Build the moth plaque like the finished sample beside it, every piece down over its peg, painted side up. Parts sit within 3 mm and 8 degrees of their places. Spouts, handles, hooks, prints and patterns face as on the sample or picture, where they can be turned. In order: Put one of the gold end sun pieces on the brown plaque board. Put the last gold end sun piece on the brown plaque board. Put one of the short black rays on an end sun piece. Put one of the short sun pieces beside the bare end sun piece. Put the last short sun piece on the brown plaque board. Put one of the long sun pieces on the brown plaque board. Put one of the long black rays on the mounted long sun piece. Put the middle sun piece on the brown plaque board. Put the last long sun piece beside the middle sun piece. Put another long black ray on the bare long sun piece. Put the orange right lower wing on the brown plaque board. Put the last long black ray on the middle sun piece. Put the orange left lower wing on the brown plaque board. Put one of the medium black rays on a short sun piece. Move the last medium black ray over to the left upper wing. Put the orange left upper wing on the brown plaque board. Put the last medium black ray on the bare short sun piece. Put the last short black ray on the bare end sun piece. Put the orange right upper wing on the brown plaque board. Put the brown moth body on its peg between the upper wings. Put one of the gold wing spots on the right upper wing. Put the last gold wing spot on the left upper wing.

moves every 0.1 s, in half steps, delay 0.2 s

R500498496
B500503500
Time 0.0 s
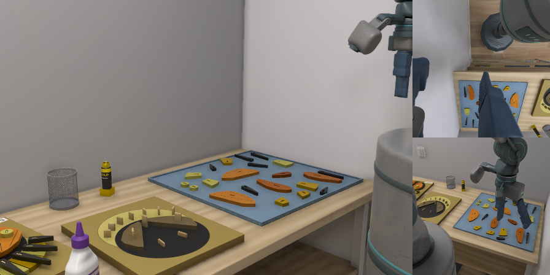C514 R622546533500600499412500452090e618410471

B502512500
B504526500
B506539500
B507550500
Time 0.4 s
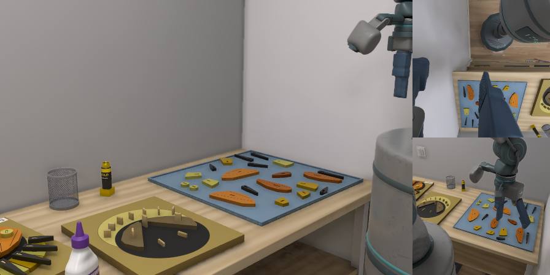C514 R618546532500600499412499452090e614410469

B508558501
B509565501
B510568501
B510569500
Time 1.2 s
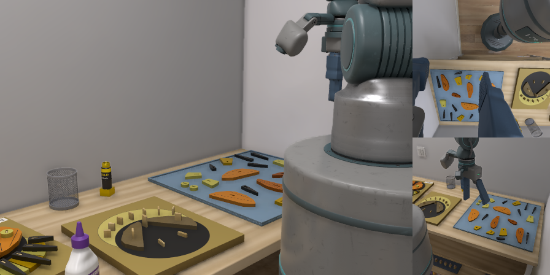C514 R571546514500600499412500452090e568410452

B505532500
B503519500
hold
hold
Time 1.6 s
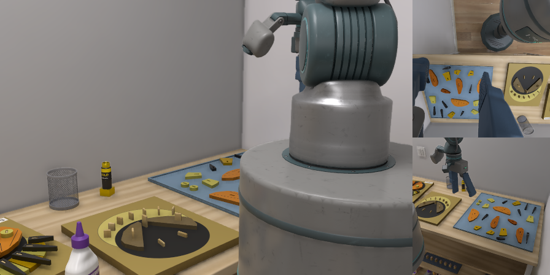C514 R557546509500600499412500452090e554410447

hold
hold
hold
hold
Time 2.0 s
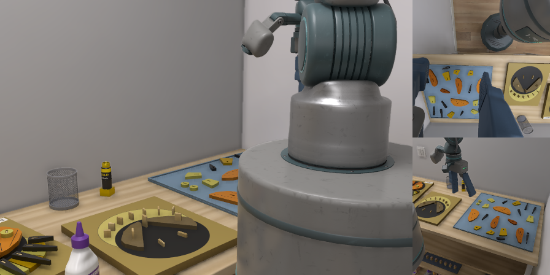C514 R557546509500600499412500452090e554410447

R500504496e500506502
R500516498e500518502
R500532498e500534502
R500546498e501546506
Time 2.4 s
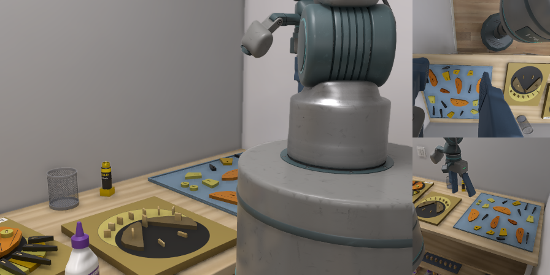C514 R557549509500600499412500452090e554411447

R500554496e501550510
R500552496e501548508
R500546498e500546502
R500544498e500546500
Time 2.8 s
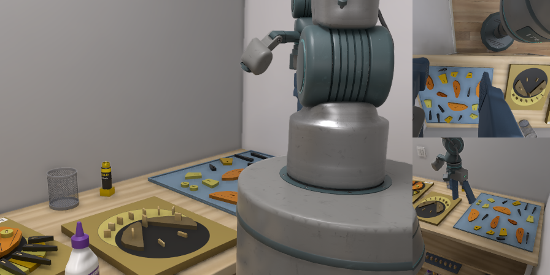C514 R557560509500600499412500452090e554421449

R500540496e500546498
R500540496e500544498
R500540498e500544500
R500542498e500546502
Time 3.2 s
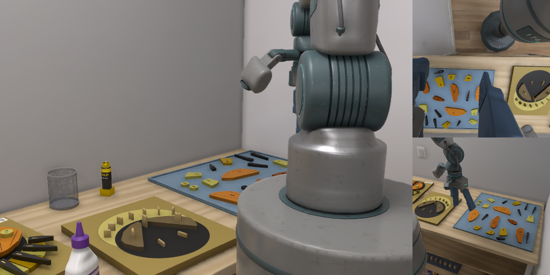C514 R557567509500600499412500452090e554430448

R500536498e500544496
R500524496e499536490
hold
hold
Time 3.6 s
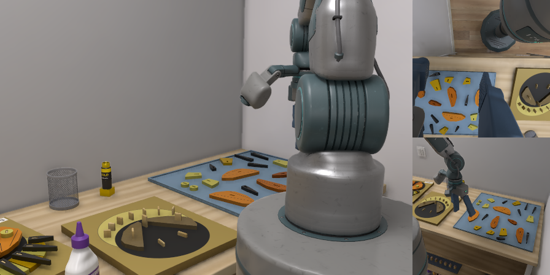C514 R557575509500600499412500452090e554438447

hold
hold
hold
hold
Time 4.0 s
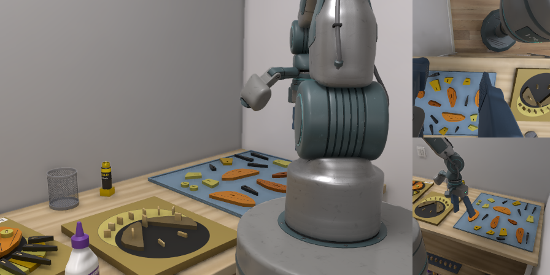C514 R557575509500600499412500452090e554439447

R498504500
R498512504500502500490
R493528515500504502500
R488542525500508504470
R482558540498510504500
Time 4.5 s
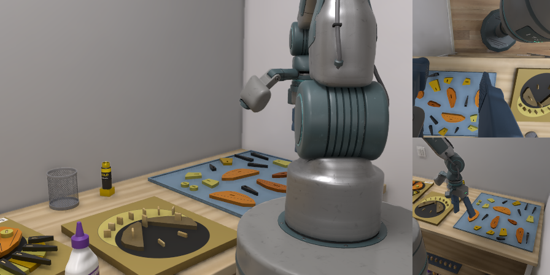C514 R557577510500600499412499453087e554440451

R477568554498514504473
R472576565499514506500
R470580565499516508500
R472580565501516508500
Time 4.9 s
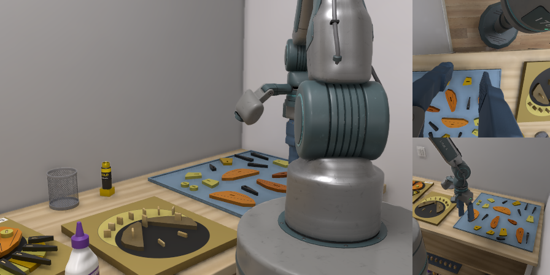C514 R553589519497600497408496460038e554447470

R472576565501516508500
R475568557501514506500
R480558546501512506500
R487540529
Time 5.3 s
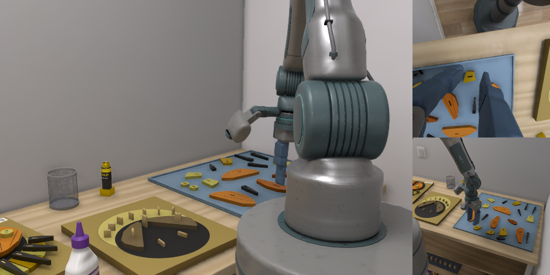C514 R547607534491600496405491471037e553459490

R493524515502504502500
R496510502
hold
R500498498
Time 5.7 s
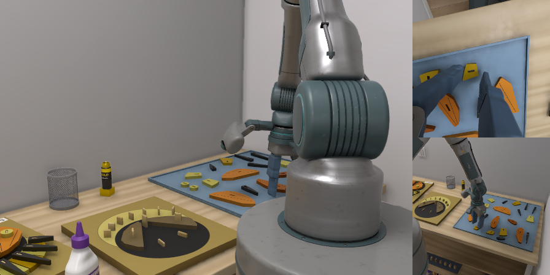C514 R545613538490599497404489475037e552465496

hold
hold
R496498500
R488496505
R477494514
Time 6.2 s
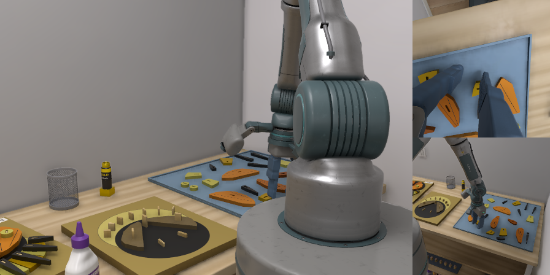C514 R545614538490599497404489475037e552465496

R460496528
R453500532500498500500
R460504526
R477502514
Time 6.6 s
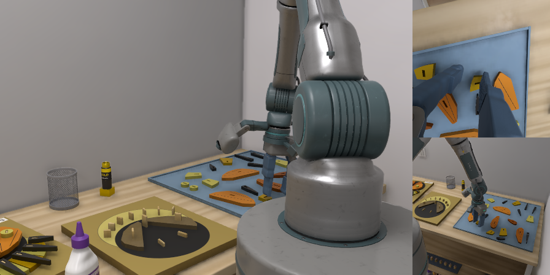C514 R539613543490599497404490474037e548466498

R490500505
hold
hold
hold
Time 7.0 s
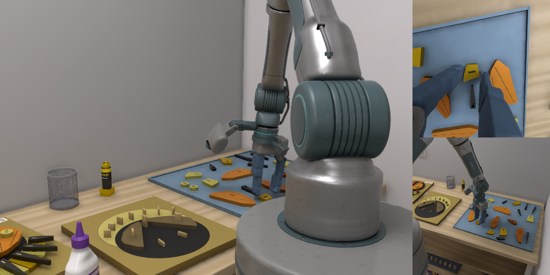C514 R536614546490599497404489474037e546468499

R500500496
R502504496
R502508496502500500500
R500510498
R500510498
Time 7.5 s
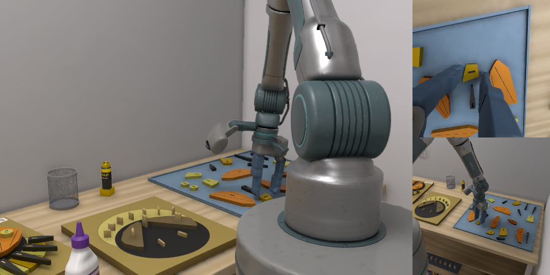C514 R536615545490599497404489474037e547468500

R498510498
R500508498
R500506498
hold
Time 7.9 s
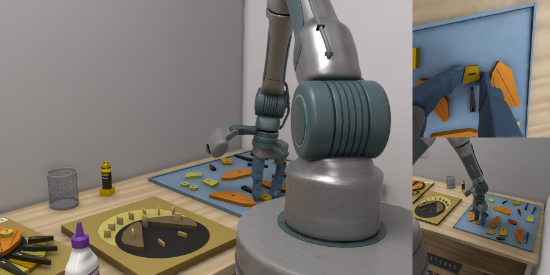C514 R536618545490599498404490474037e546470501

R500502496
hold
R498502496
R498502498
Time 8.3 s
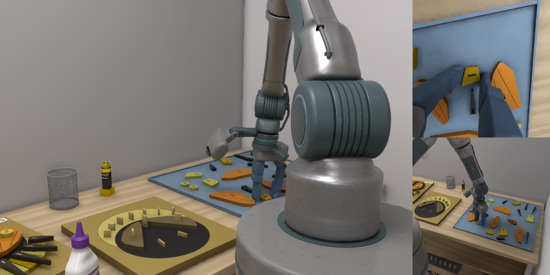C514 R536619545490599498404490474037e546471501

R500498498
hold
hold
hold
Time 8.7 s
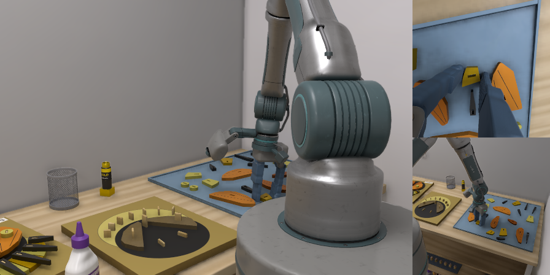C514 R536619545490599498404490474037e546471502

hold
hold
hold
R500498496500500500488
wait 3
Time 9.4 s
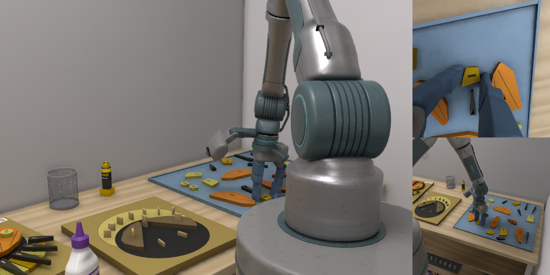C514 R536619545490599498404490474035e546471501

hold
hold
R498496498500500500490
R498492498
R498484496
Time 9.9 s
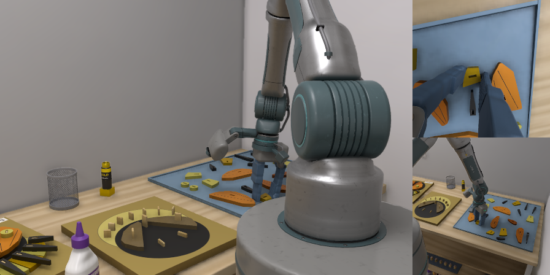C514 R536619545490599498404490474033e546471501

R495474494
R487464489500496500500
R470458479500488500500
R449456465500482500500
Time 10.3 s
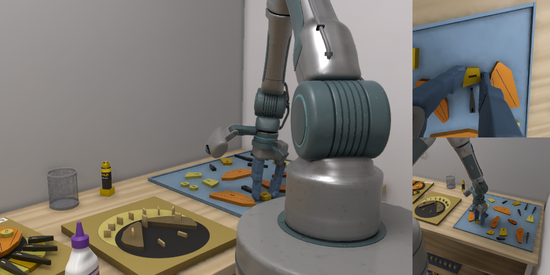C514 R535615545490599498404490473033e546468499

R427458453500476500500
R414464442500470500500
R408474436500466500500
R406482436498466502500
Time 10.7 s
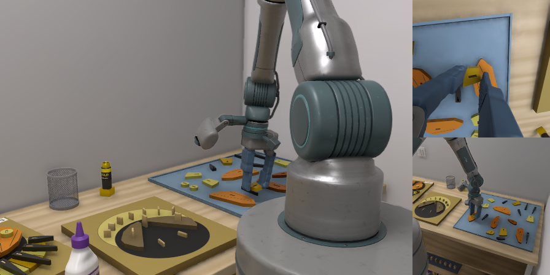C514 R522607537491600496410490458033e539461490

R404490437498466502500
R406496436498466502500
R406498436498466500500
R406498438498466500500
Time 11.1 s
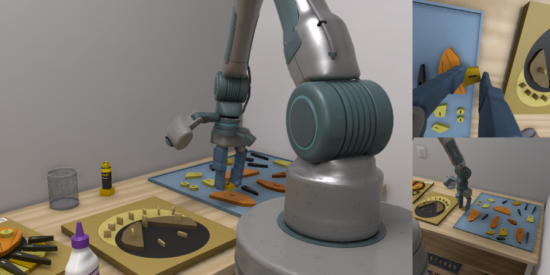C514 R504605524492600494422490438032e528458484

R408500440498466502500
R416504443500468502500
R431510454500474502500
R451512464498480502500
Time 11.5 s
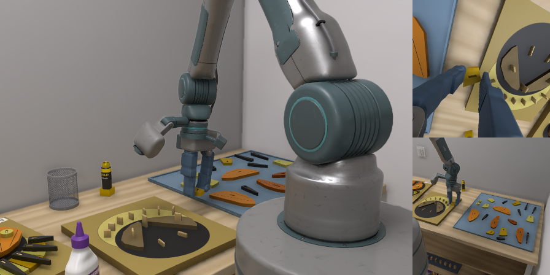C514 R488605514494600492436490423032e517459478

R472512480
R487508491500496502500
hold
R502500498500498500500
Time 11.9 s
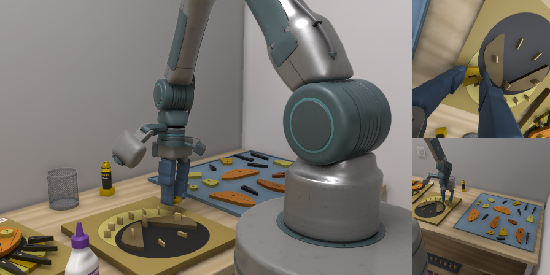C514 R478608508494599491446489417032e512461477

hold
hold
hold
R502502500
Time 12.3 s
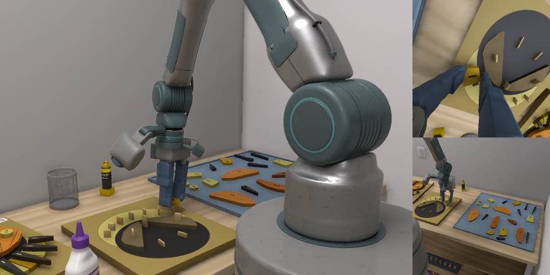C514 R478608508494599491447489416032e511461477

R502506504
R503508506498502502500
R502506504
R502504502
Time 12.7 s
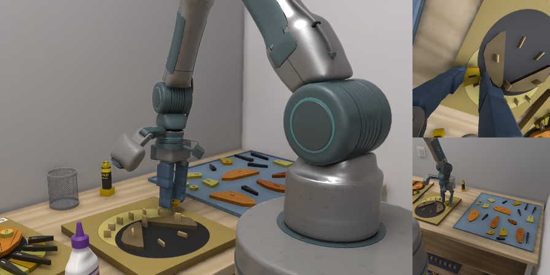C514 R478609509494599491446489416032e511462478

R502502500
hold
R502502498
hold
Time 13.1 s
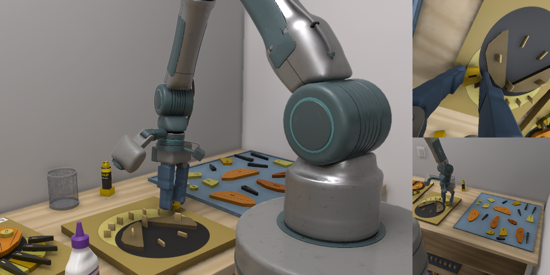C514 R478610509494599490446488417032e511463479

R502504498
R502504500
R502508498
R502508498
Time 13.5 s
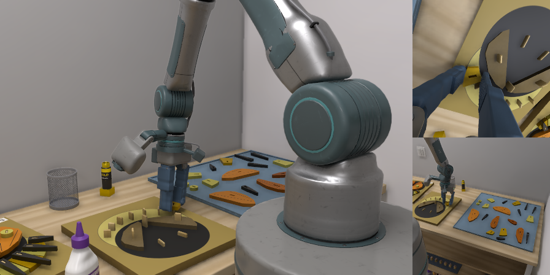C514 R478611509494599490446488417033e510463480

R502508498
R502508498
R502508498
R502508498
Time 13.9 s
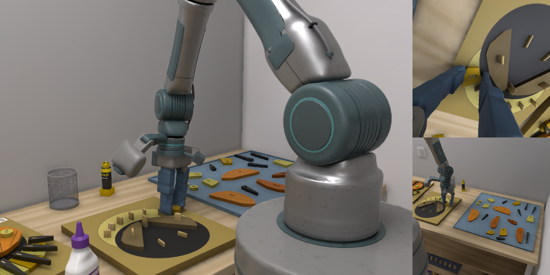C514 R478613509494599490446488417033e509464481

R502506498
hold
hold
hold
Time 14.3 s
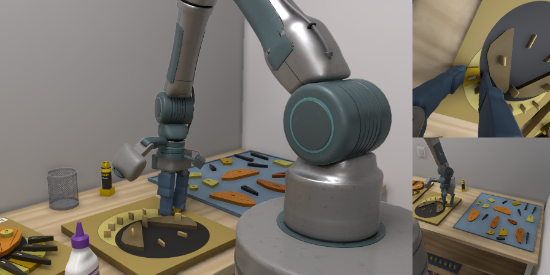C514 R478615509494599490446488417033e509465482

R502498498500500500510
R502498498500500500504
hold
hold
hold
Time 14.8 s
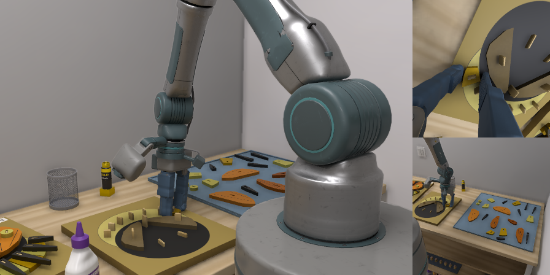C514 R478615509494599490446489417036e509465482

R500498500
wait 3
R502494498
R502488498
R502478498
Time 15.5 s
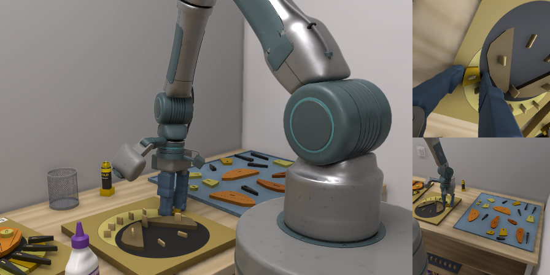C514 R478615509494599490446488417037e509465482

R506470501500502500500
R517468508500510500500
R532470517500520500506
R553476533502534498500
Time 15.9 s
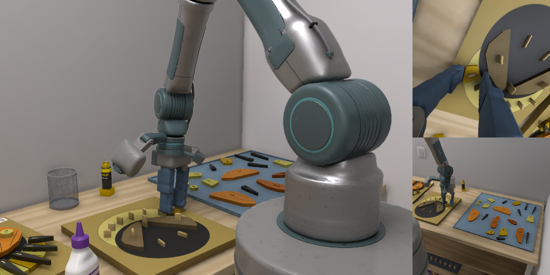C514 R479610510493599491444489418037e512462479

R575482547502546498511
R594490558502556498500
R604496561502562498507
R610498562504564496500
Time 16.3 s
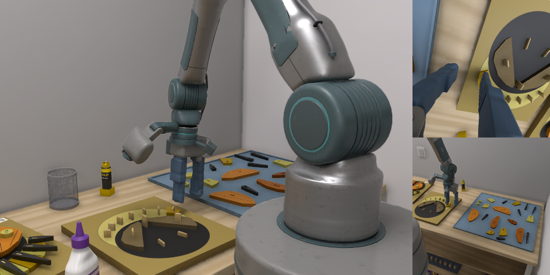C514 R490607517492599493426489434050e521459482

R612498560504566496507
R614498560501566494500
R616498558501564494508
R618500557501564494500
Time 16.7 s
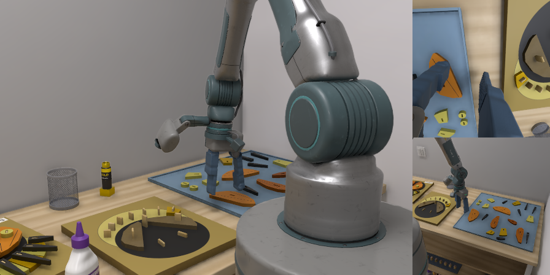C514 R511607529492600498404492472064e533459487

R618498555502564496503
R617498553501566494500
R617498551499566494500
R617502547499564494500
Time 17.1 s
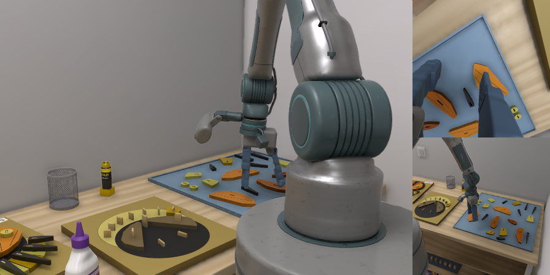C514 R534607540494600500402494517075e546461491

R617506547499564494500
R615512544499564494500
R608520540500560496500
R591526532500552496500
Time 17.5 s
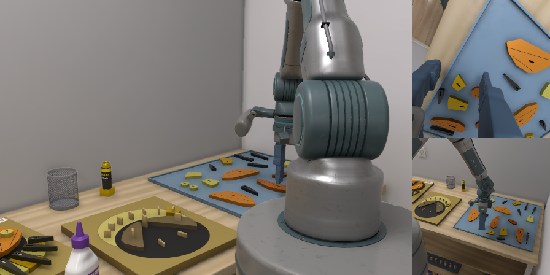C514 R558608550497600501419498558075e558465496

R570526524500540496500
R543522514500526496500
R521514506500512498500
R506506501
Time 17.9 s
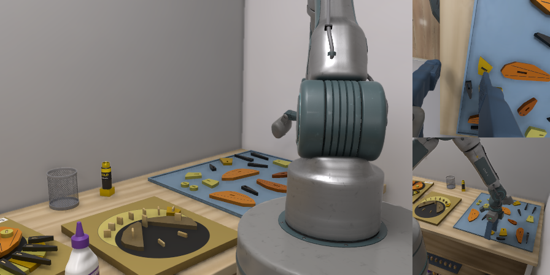C514 R575613557499600500442500582075e566472501

hold
hold
hold
hold
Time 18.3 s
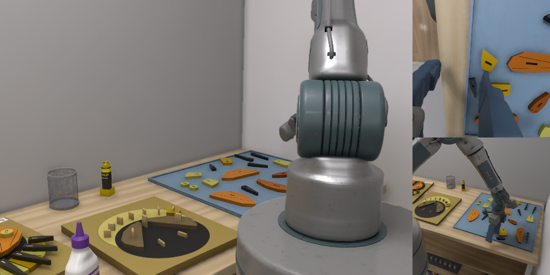C514 R576615557500600500445500583075e567473502

hold
R498494496
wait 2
R500498496
hold
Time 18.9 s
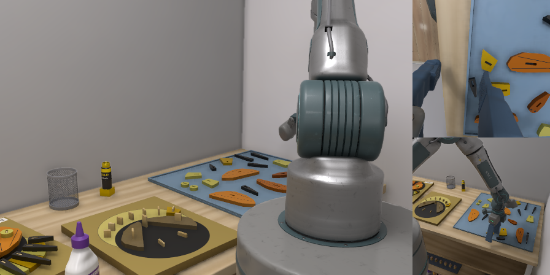C514 R576614557500600500445500583075e566472502

hold
R500500496500502500500
R502504496500504500500
R504510498502504500500
R502512498
R498510496
R493504493
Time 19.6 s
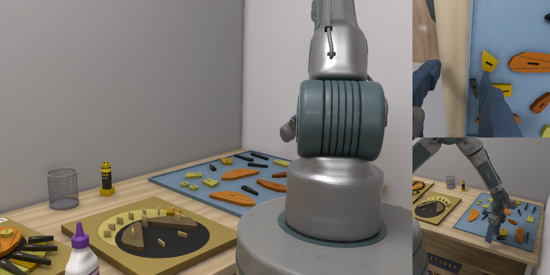C514 R577616557500600500447500585075e567473503

R489498491
R483496488
R478496484
R476498482
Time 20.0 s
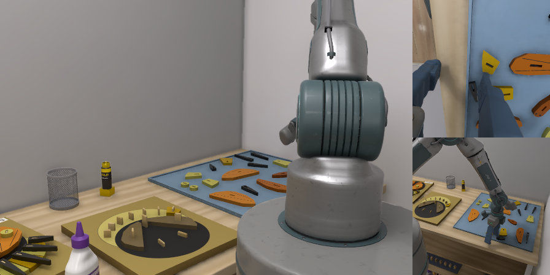C514 R575617556500600501447500585075e566473503

R478498484
R483498488
hold
R496498496
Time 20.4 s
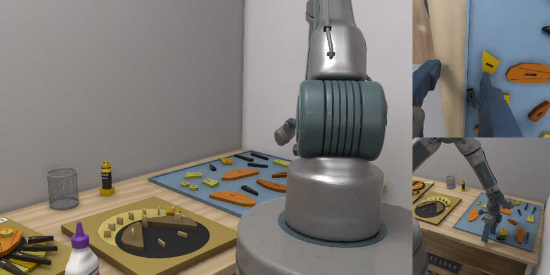C514 R571617553500600501446500584075e564472502

hold
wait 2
R500494496
R500490496
R496484498500498500493
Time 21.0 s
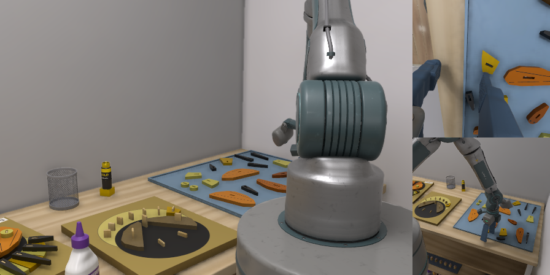C514 R570617553500600500446500584075e563472502

R490480499502492502500
R478482500504482504467
R464488497507470505500
R453496496509464507462
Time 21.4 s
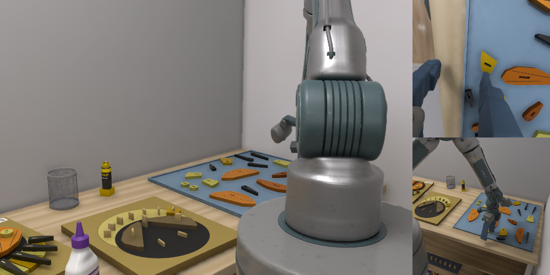C514 R569614553499600502442498581075e563470500

R451498496509464507500
R461500494507470507500
R474500496505480506500
R487500495
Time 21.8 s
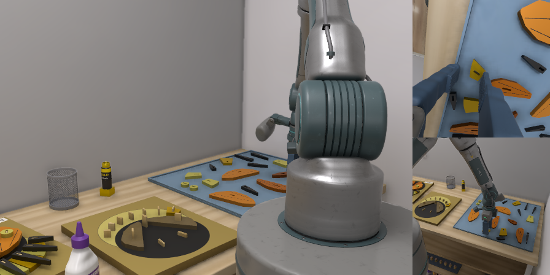C514 R560614553493600506425491565037e560468499

R496498496
R498496496500500500500
hold
hold
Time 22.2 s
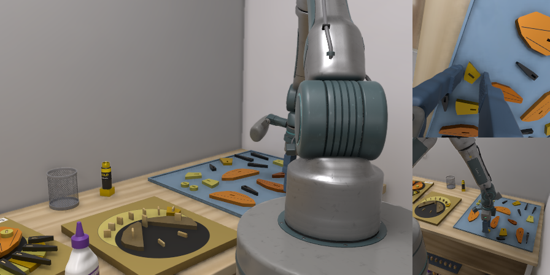C514 R558615553492599507422489562037e559468499

R500498498
R500502498
R500506498
R500512498
R500514498
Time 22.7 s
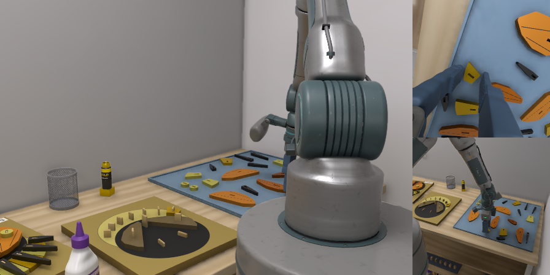C514 R558616553492599507422490562037e559469500

R500514496
R500508496
R498504498
R498500498502500500488
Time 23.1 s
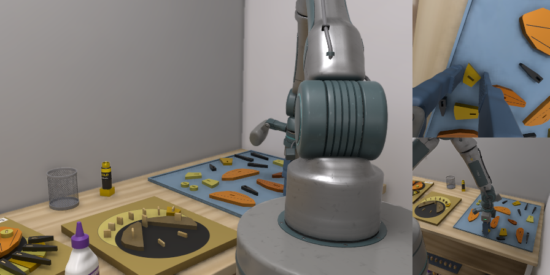C514 R558618552492599506422490562037e559471502

hold
R500496496
hold
hold
